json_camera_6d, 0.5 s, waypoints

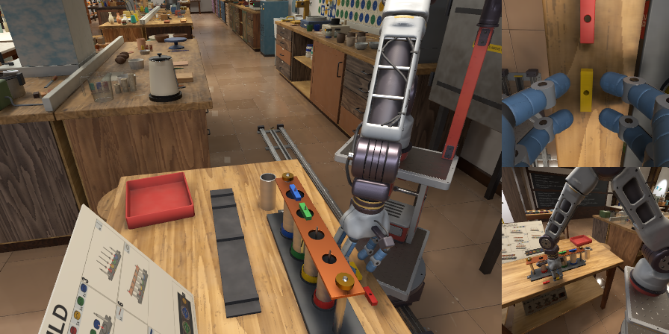R 232 207 725, 2 87 49, -98 12 -18, 25, tips 18 -20 147, 18 21 146, -18 20 146, -18 -20 146. Base. Camera 572, -2 -87 -48
{"arm": {"position": [0.232, 0.207, 0.725], "rotation": [0.211, 0.472, -0.856, -0.977, 0.120, -0.175], "gripper": 0.025, "thumb": [0.018, -0.020, 0.147], "index": [0.018, 0.021, 0.146], "middle": [-0.018, 0.020, 0.146], "ring": [-0.018, -0.020, 0.146]}, "base": [0.000, 0.000, 0.000]}

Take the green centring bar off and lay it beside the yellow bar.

{"arm": {"position": [0.200, 0.099, 0.681], "rotation": [0.194, 0.472, -0.860, -0.981, 0.110, -0.161], "gripper": 0.024, "thumb": [0.018, -0.020, 0.146], "index": [0.018, 0.020, 0.146], "middle": [-0.018, 0.020, 0.146], "ring": [-0.018, -0.020, 0.146]}, "base": [0.000, 0.000, 0.000]}
